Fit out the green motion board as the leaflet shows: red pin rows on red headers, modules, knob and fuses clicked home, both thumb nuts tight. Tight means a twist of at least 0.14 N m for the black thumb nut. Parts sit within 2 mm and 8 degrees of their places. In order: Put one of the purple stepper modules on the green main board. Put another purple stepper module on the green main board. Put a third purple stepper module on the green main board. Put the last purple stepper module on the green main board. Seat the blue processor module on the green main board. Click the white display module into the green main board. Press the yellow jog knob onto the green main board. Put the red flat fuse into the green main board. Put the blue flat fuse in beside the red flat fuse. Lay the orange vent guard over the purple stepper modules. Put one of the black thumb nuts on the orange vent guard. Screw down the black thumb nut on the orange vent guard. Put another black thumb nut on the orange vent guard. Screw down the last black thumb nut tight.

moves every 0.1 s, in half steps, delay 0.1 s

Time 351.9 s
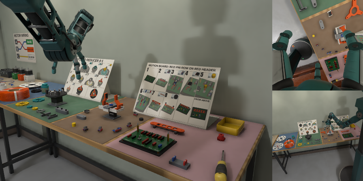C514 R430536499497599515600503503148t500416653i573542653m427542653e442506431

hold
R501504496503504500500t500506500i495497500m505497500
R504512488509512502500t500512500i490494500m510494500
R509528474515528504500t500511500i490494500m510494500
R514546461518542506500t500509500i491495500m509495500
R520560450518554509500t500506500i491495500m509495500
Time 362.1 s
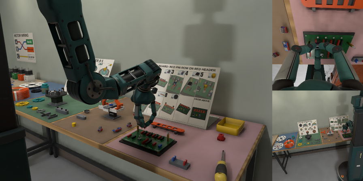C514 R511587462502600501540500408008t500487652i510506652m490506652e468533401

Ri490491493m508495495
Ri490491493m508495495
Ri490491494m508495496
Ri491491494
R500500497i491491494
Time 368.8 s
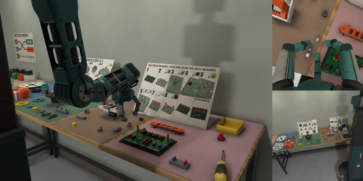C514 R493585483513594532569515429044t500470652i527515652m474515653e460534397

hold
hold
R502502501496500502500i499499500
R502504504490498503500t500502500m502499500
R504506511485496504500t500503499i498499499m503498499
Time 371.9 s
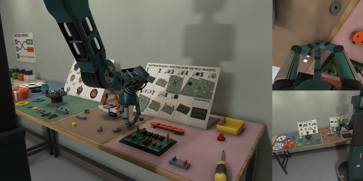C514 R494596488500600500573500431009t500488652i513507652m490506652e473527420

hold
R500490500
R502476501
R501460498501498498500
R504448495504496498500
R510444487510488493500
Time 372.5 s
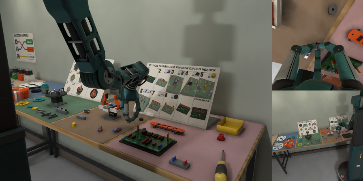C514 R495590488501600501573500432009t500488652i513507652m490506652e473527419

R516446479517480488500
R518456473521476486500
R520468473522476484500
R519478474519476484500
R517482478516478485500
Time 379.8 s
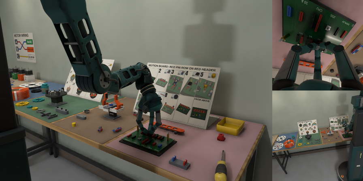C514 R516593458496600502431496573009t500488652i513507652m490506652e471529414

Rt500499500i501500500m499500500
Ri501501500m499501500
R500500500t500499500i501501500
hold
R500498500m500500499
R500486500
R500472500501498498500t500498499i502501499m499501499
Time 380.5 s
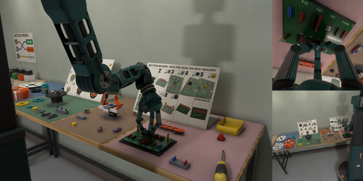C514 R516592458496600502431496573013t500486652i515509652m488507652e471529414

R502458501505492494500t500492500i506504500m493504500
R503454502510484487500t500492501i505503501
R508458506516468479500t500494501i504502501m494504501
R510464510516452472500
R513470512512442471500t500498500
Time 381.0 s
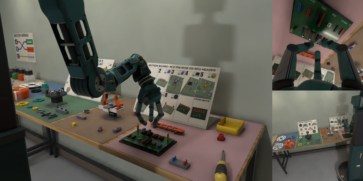C514 R517582459504600509422498563027t500478652i520511653m482511652e467532409

R515476516508438473500t500499500
R515482516504440475500
R515486514501444476500
R510492510500458480500
R505494506501474486500
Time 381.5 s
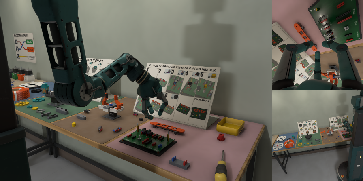C514 R522576463519596522402517513029t500477652i520512653m480511652e459534397

R503498502500488493500
R502500501501496498500
hold
hold
B501500501
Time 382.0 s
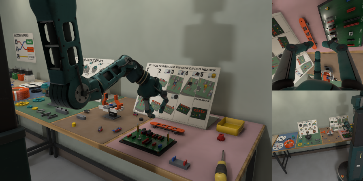C514 R522575464522594525403523500029t500477652i520512653m480511652e458535394

B509500511
B523501529
B536501543
R504506511 B541501545
B538501542
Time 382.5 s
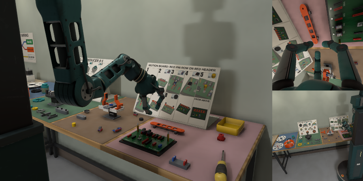C514 R519575477520594528403523492029t500477652i520512653m480511652e462535402

B527500531
hold
R495492486
hold
hold
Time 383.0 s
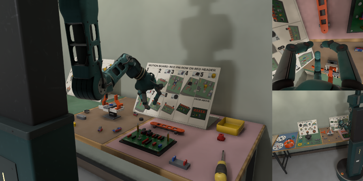C514 R518576493518594528404523484029t500477652i520512653m480511652e467535413

hold
hold
hold
R497498498
hold
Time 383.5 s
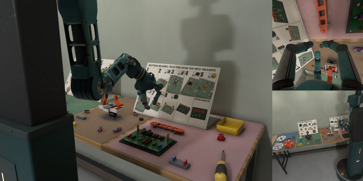C514 R518576494518594528404523484029t500477652i520512653m480511652e466535413

hold
R498498506498494499500t500496500i503502499m496502500
R495496514500488497500
R486492522499480494500i503502500
R481490526499474492500
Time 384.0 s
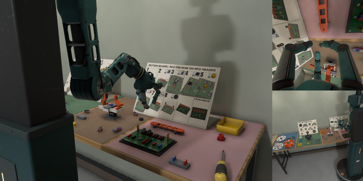C514 R517575494517594529405524480035t500474652i522513652m478513652e466535413

R477488530499468492500
R477490535499466492500
R477492538499466492500
R479496539500466490500
R479498539500464490500
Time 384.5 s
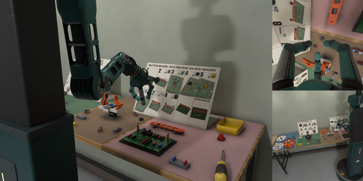C514 R511572503516593532417531453037t500473652i523514652m477513652e466534414

R480502540500466490500
R482512541503468490500
R485522541503470490500
R491528536502480494500
R498528526502490497500
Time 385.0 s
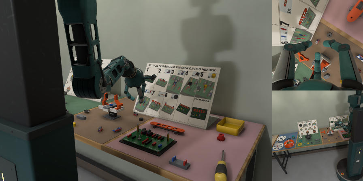C514 R506574514515591538439538431038t500473652i523514652m477513652e467534417

R502518511
hold
hold
hold
R498504503496500502500i499500500
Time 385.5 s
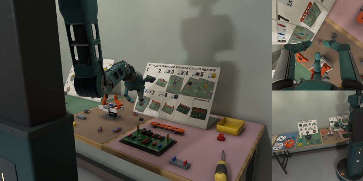C514 R505578517514591539443540429038t500473652i523514652m477513652e468534419

R496510509489500504500t500502500i498499500m502499500
R495518516482500507500t500503499i496498499m503498499
R493526522474500511500t500501500i498499500m501499500
R492530527469500512500m501500500
R492530527469500512500t500503499i495497498m504497498
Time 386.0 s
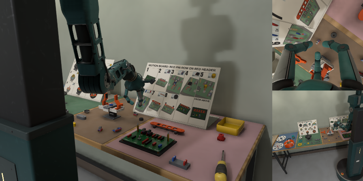C514 R504582520509596527441528424033t500475652i521512652m479512652e470532427

R492530524469500512500t500504500i497498500m503498500
R493530522472500511500
R494530515482500507500t500503501m501499501
R497532508490500503500t500502499i497498499m503499499
R499532502t500501500i499500500m501500500
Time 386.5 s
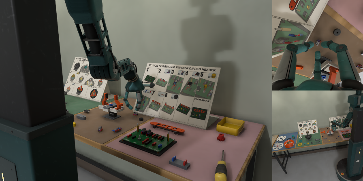C514 R502591525501600502439502420026t500479652i518510652m481511652e474524447

R500526500t500502499i497499499m502499499
R500514500t500505499i494497498m505497498
Rt500499500i499500500m500500501
R500500500t500502500i497498499m503498500
Rt500500502i501501502m499501502
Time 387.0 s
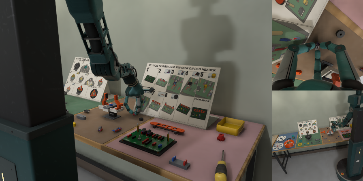C514 R502596526500600500440500420017t500483651i514508651m485509651e475523449

Rt500502501i499499502m502499501
Rt500503501i498499502m502499501
Rt500505500i496498500m504498500
Rt500505500i495497500m504497500
Rt500501500i497498500m505497500
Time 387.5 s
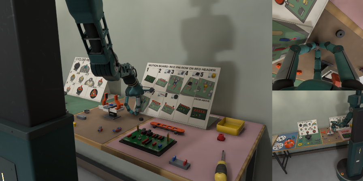C514 R502596526500600500440500420013t500485653i512507653m487508653e475523449

Rt500503498i495497497m504498498
Rt500507496i491495494m508496495
Rt500510495i488493492m511494493
hold
Ri490494494
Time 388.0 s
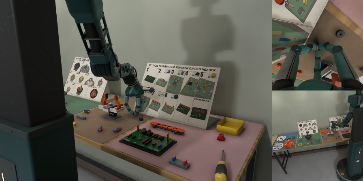C514 R502596525500600500439500420010t500486652i511506652m488507652e475523449

hold
hold
R500490500
R500480500
R500468500
R501456498503502500500
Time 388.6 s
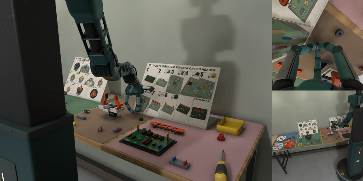C514 R502594526500600500439500420010t500487652i511506652m488507652e475523448

R502450491510510497500
R502454484516518495500
R503460482521522496500
R504468481522522494500
R504474481524524495500
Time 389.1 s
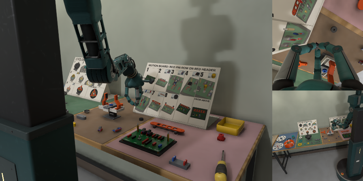C514 R502582523504599511431511428010t500487652i511506652m488507652e472528440

R503478482522524497500
R503480482521522498500
R502484484518518499500
R501490488514514498500
R503494492510510500500
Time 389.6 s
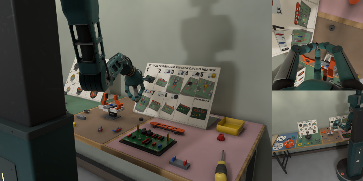C514 R503576519510595530419525448010t500487652i511506652m488507652e469532428

R502498497
hold
hold
B498500496
B490500484
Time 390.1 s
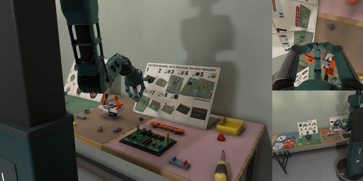C514 R504575518512593534416527453010t500487652i511506652m488507652e468533426

B480501465
R499496494501500498500 B470502444
B464503431
R499496492i490493494m510493493 B460503425
B460504426
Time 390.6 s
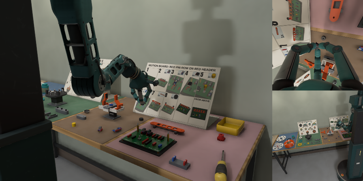C514 R513575502516593532411528463010t500487652i511506652m488507652e466533414

R500502503 B463503431
B470503444
B478502459
R502502504 B489502479
R502502504
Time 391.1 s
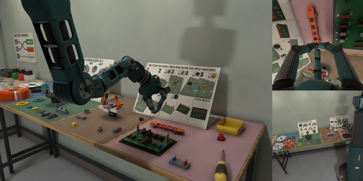C514 R524575472523593528406528483010t500487652i511506652m488507652e460533397

R501504506
Ri491493494m510493494
Ri491493494m510493494
Ri491493494m510493494
Ri491493495m510493494
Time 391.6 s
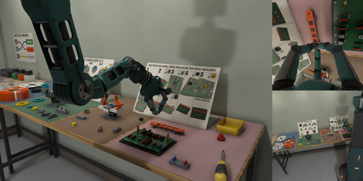C514 R525576471523593528405528484010t500487652i511506652m488507652e459533396

Ri491493495m510493494
Ri491493495m510492494
R502500501i490493495m510492494
R500500500i490493494m510492494 B500500500
R498498496500506503500i491493494m510492494
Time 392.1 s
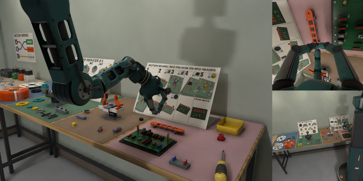C514 R524576471523593528405528484010t500487652i511506652m488507652e459533396

R497498490500514507500i491493494m510492494
R497500480499528512500i491493495m510492494
R494502471500540517500i491493495m510492494
R493502465499550522500i491493495m510492494
R493504460498558523500i491493494m510492494
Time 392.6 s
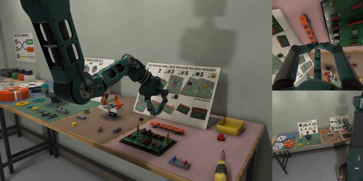C514 R523576467520595523402520503010t500487652i511506652m488507652e460532398

R491510458493560522500i491493494m510492494
R494516461489558524500i491493495m510492494
R495526466484552525500i491493495m510492494
R496536475479542524500i491493495m510492494
R498540486482526517500i491493495m510492494
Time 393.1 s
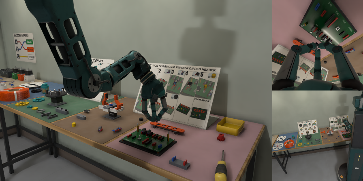C514 R521579456507599509415502552010t500487652i511506652m488507652e466529405

R499538494491510508500i491493495m510492494
R500532497498502503500i491493495m510492494
R500524497i491493494m510492493
R498516499i491493494m510492493
Ri491493495m510492494
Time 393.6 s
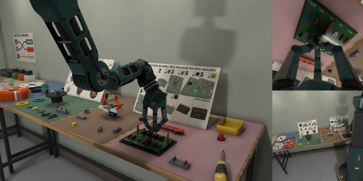C514 R521589454500600500421500562010t500487652i511506652m488507652e470527410

Ri491493495m510492494
Ri491493495m510492494
Ri491493495m510492494
Ri491493495m510492494
R501500498i491493495m510492494
R501502498i491493495m510492494
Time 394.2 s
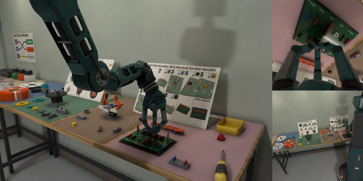C514 R521590454500600500421500562010t500487652i511506652m488507652e470527410

R500504500i491493495m510492494
R500506500i491493495m510492494
R502506501i491493494m510492494
R500506500i491493494m510492494
R500506500i491493494m510492493
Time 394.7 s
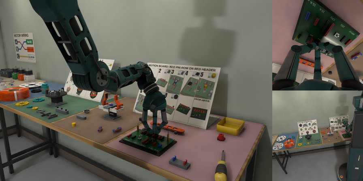C514 R521591454500600500421500562010t500487652i511506652m488507652e470527410

R500508500i491493495m510492494
R500510500t500508496i491493495m510492494
R501510498i491493495m510492494
R501512498i491493495m510492494
Ri491493495m510492494
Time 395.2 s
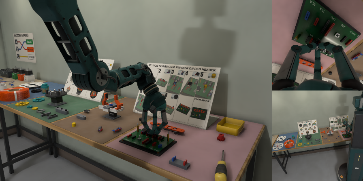C514 R521591454500600500421500562009t500487652i511506652m488507652e470526410

R501512498i491493495m510492494
Ri491493495m510492494
Ri491493495m510492494
Ri491493495m510492494
R501514498i491493495m510492494
R501518498i491493495m510492494
R501520498i491493495m510492494
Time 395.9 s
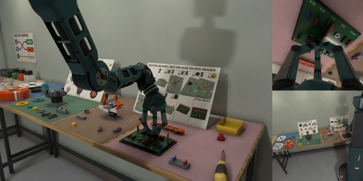C514 R521592454500600500421500562009t500487652i511506652m488507652e470526410

R501522498i491493495m510492494
R501520498500500500500i491493495m510492494
Ri489494494
hold
R501520498
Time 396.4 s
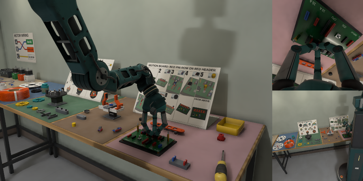C514 R521593454500600501421500561009t500487652i511506652m488507652e470526410

hold
R501516498
R501510498
R501506498
R501500498t500507497i490494495m509495495
Rt500503499i495497498m504498498
R500500500t500500499i500500499m500500499
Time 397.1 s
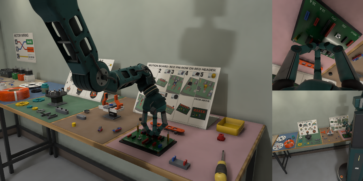C514 R521593454500600500421500562010t500487652i511506652m488507652e470527410

Rt500499500i501501500m499501500
Rt500499500
hold
hold
R500492500
R500480497
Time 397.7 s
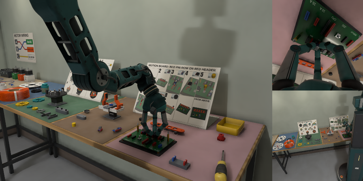C514 R521592454500600500421500562013t500485652i512507652m487508652e470527410

R498468499
R499458502501500498500i501500500m499500500
R490454507506498495500t500493500i506504500m494503500
R475452514514494488500t500492500i507504500m493504500
R459458522519492484500
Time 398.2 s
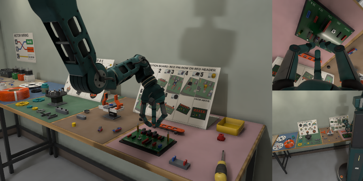C514 R519582455503600504420500561020t500482652i515509652m484509652e468528409

R447468531522490484500m497502501
R446480532522488484500i502501501
R453490530521490486500
R463496523517492488500
R475498516512494491500
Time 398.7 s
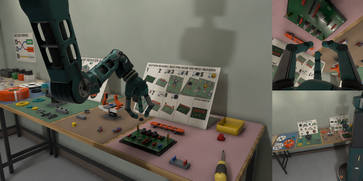C514 R507575462516596524415501553030t500477652i520512653m480512653e457532399

R486500509
hold
hold
R488500503502498501500t500499501i501501500m499500500
R471498506502494501500t500493501i506503500m494503500
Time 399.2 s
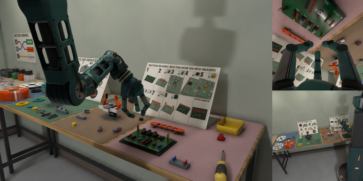C514 R504575464518594528414501552030t500477652i520512653m480512653e455533396

R446498509500490503500t500493500
R424500515500486503500
R410502520499482504500
R406506522501480506500
R403512523501482506500
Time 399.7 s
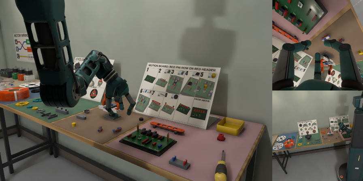C514 R485575468513594530409499541043t500470652i526515653m474515653e452534394

R406518525501482506500
R417528528502482504500
R431536529502486504500
R456536522502490504500
R481528516
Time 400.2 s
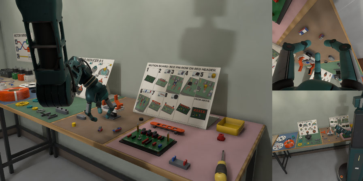C514 R463582474505594533404496527043t500470652i526515653m474515653e448534394

R494516508
hold
hold
hold
R502502501494500501500t500501500i499500500m501500500
R500506503489502502500t500502500i497498500m503498500
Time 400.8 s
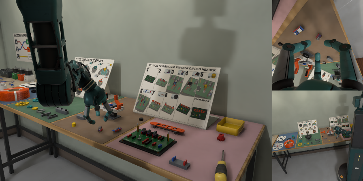C514 R461585476504594533403495526043t500470652i526515653m474515653e448533395

R501510506480504503500i496498499m504498499
R502514507472504504500t500506498i492495497m508495497
R503516510466504505500t500504500i497498500m503498500
R503518510466504505500t500501500i498499500m502499500
R501522506475504504500t500503499i495497498m505497498
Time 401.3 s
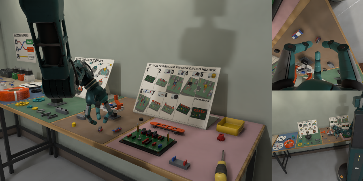C514 R462588477502599513404498529030t500475651i520511651m480511651e447530408

R500528503486502502500t500499500i501500500m499500500
R501530498t500502499i497498499m503499499
R501526498499500502500t500499502i503502502m498501502
R501516498t500499501i500500501m500500501
Rt500503499i496498498m504498498
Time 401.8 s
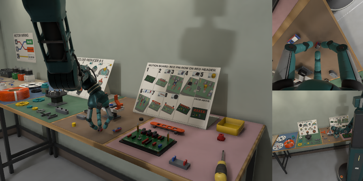C514 R462596477500600500405500531027t500476651i518510651m482511651e448526417

R499500502t500501500i499500500m501500500
Rt500502501i499500501m501500501
Rt500503501i499499502m501499502
Rt500504500i497498501m503498501
Rt500505500i496498500m504498500
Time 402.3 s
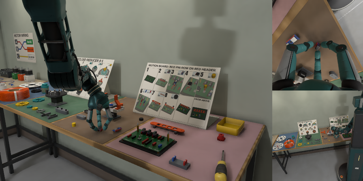C514 R462596477500600500405500531025t500478653i517510652m483510652e448526418

Rt500505500i495497500m505497500
Rt500505500i495497500m505497500
Rt500505500i495497500m505497500
Rt500505500i500500499m500500499
Rt500503500m500500499
